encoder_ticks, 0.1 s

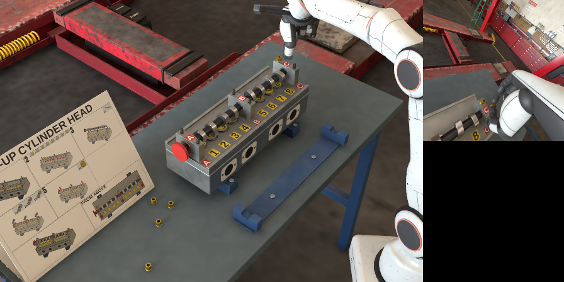R joints 59 15 88 -42 57 33, 352 -597 227, 1 0 -100, -8 -100 0, 2, tips 24 48 155, 26 79 157, 9 64 89, -14 61 79, -31 59 72. Torso joints 416. Base. Camera 478 805 1178, 5 -73 -68, -100 -7 0
2718,2218,3044,1568,2696,2428,2,24,48,155,26,79,157,9,64,89,-14,61,79,-31,59,72,416,0,0,2048

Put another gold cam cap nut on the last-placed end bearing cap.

2728,2188,3092,1555,2691,2450,0,25,54,152,27,74,154,9,64,90,-14,62,79,-30,59,73,416,0,0,2048
